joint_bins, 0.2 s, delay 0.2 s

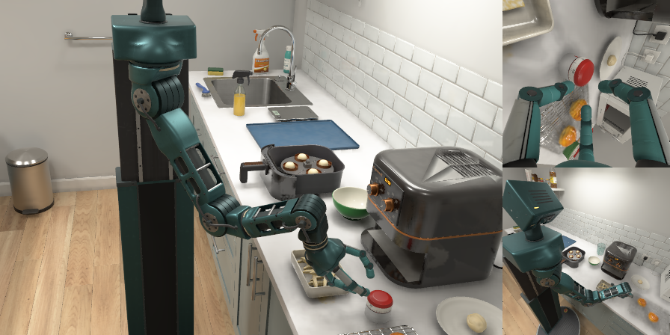R joints -41 32 89 18 -111 -5, 463 437 98, 33 73 -60, 51 39 76, 43, tips 0 -30 152, 26 15 152, -26 15 152. Torso joints 735. Base. Camera 1335 -107 878, -86 25 -44, 25 97 5

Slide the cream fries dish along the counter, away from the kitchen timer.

125 132 124 143 130 193 75 128 128 128 128 128 128 128 128 128 128 128 128 128
